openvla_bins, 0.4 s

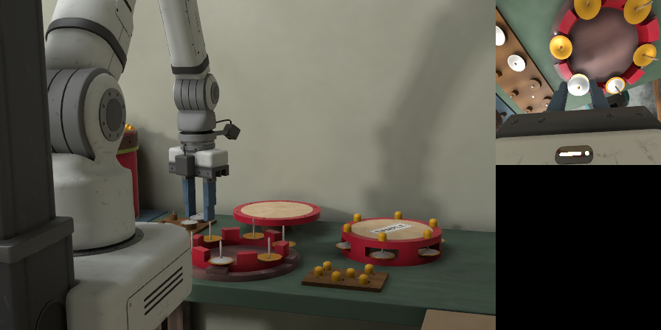R -90 89 1321, 2 98 17, 77 10 -64, 37. Base. Camera 397, -2 -99 -16

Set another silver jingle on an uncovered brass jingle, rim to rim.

192 133 94 127 100 122 77 128 128 128
